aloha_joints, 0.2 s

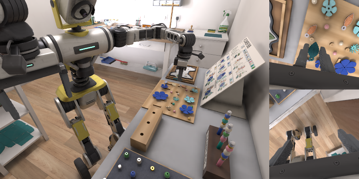R joints -21 131 41 114 -50 86 -135, 352 -247 238, 0 0 -100, 0 -100 0, 110. L joints 81 82 -78 111 -90 93 54, 373 396 71, 1 0 -100, 43 -90 1, 26. Torso joints 374. Base. Camera 705 -268 457, -61 57 -56, 68 73 0
[1.413, 1.439, -1.361, 1.932, -1.569, 1.622, 0.937, 0.24, -0.362, 2.282, 0.718, 1.995, -0.878, 1.500, -2.358, 1.00, 0.374, 0.000, 0.000, 0.000]

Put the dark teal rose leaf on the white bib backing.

[1.399, 1.500, -1.348, 1.950, -1.561, 1.625, 0.608, 0.15, -0.362, 2.282, 0.718, 1.995, -0.878, 1.501, -2.357, 1.00, 0.374, 0.000, 0.000, 0.000]
